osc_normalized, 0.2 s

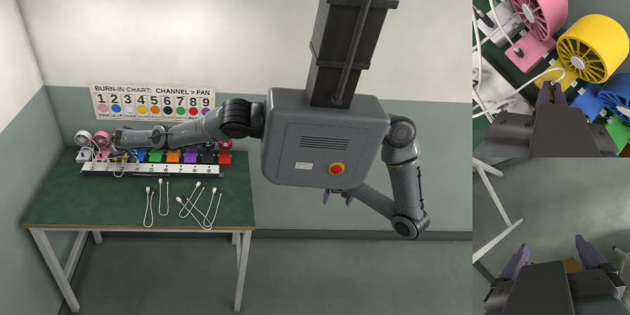R 220 -234 61, 0 0 -100, 0 -100 0, 94. L 443 820 48, 41 34 -85, 64 -77 0, 11. Base. Camera -835 251 1133, 78 -1 -63, 4 -100 7

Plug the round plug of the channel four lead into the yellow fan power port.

[0.000, 0.000, 0.000, 0.000, 0.000, 0.000, -1.00, 0.002, -0.001, 0.001, 0.011, 0.005, 0.000, 0.45, 0.000, 0.000, 0.000]
